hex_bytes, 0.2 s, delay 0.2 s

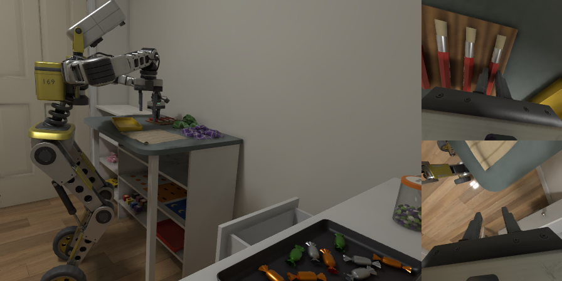R -250 160 1188, 0 100 0, 95 0 30, 44. L -335 321 1851, 0 100 0, -66 0 -75, 17. Base. Camera 1142, 2 23 97, 100 -7 0

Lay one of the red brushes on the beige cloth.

80080080080080080099480680C73C7EC7F0800E8A800800800
